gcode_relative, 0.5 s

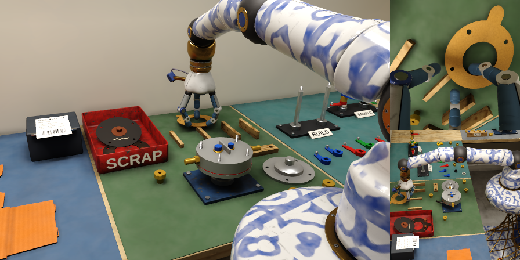R 698 -159 31, 2 -1 -100, 3 -100 1, 51, tips 0 -34 147, 29 17 147, -29 16 146. Base. Camera -65 379 429, 75 -52 -42, -56 -83 3

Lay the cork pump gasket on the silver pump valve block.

G91 G1 X-0.4 Y-1.0 Z-10.8 A0.1 B0.3 C0.7 S53.3
